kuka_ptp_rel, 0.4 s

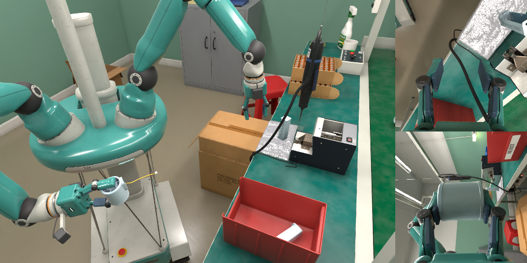R joints 5 59 115 94 78 -84, 471 46 191, 18 97 15, -3 15 -99, 52. L joints 53 8 113 -24 39 -52, 268 555 171, 1 12 -99, 25 96 12, 54. Torso joints 531. Camera 950 140 696, -76 22 -61, 31 95 -5

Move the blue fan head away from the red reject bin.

R: PTP_REL {A1 0.44, A2 -0.22, A3 0.33, A4 -0.41, A5 0.08, A6 -0.10}
R: GRIP(42.7)
L: PTP_REL {A1 9.91, A2 14.79, A3 -26.28, A4 11.97, A5 12.26, A6 4.42}
L: GRIP(56.8)
